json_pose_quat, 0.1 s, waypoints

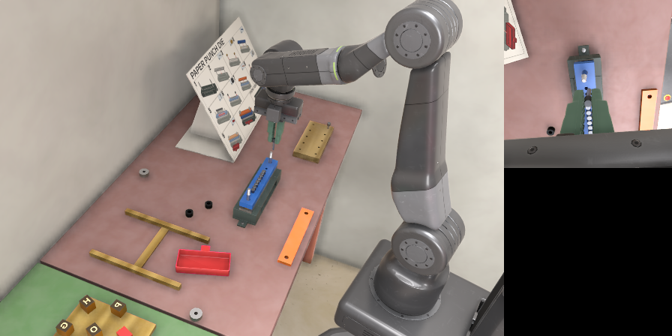R 503 -94 154, 0 0 -100, -97 -23 0, 8. Base. Camera 18 801 908, 40 -65 -65, -82 -57 7
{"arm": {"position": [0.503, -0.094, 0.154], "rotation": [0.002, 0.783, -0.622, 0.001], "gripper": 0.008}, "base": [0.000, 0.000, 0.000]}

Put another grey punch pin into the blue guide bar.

{"arm": {"position": [0.501, -0.065, 0.122], "rotation": [0.001, 0.783, -0.622, -0.001], "gripper": 0.000}}
